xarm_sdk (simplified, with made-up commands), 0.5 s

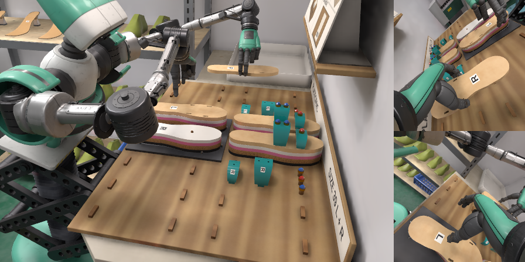R 384 173 130, -1 1 -100, -10 100 1, 87, tips 15 -4 125, 24 97 125, 7 98 126, -10 40 66, -22 39 60. L 579 365 141, 1 1 -100, -10 100 1, 66, tips 16 -7 125, 24 -85 125, 6 -89 125, -10 -43 56, -22 -41 51. Base. Camera 666 -846 581, -18 84 -51, 98 21 0
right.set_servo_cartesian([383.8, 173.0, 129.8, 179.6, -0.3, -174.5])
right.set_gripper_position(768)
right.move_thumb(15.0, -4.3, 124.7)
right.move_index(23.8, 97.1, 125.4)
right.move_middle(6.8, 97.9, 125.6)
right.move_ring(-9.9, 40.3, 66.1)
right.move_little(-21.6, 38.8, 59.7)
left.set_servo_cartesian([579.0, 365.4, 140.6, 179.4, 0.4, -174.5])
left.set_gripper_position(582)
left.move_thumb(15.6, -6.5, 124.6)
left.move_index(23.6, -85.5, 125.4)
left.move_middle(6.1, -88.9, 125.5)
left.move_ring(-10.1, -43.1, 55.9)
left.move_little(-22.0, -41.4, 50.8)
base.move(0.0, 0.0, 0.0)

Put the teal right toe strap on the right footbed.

right.set_servo_cartesian([458.8, 78.5, 125.9, 179.7, 0.2, -176.4])
right.set_gripper_position(767)
right.move_thumb(15.1, -4.2, 124.7)
right.move_index(23.8, 97.3, 125.4)
right.move_middle(6.7, 98.1, 125.6)
right.move_ring(-10.0, 40.6, 65.7)
right.move_little(-21.5, 39.3, 59.4)
left.set_servo_cartesian([531.8, 253.9, 131.1, 180.0, 0.0, -176.1])
left.set_gripper_position(452)
left.move_thumb(16.5, -36.5, 120.7)
left.move_index(22.5, -70.8, 124.4)
left.move_middle(6.4, -73.4, 123.3)
left.move_ring(-10.2, -43.3, 55.8)
left.move_little(-21.6, -41.5, 51.1)
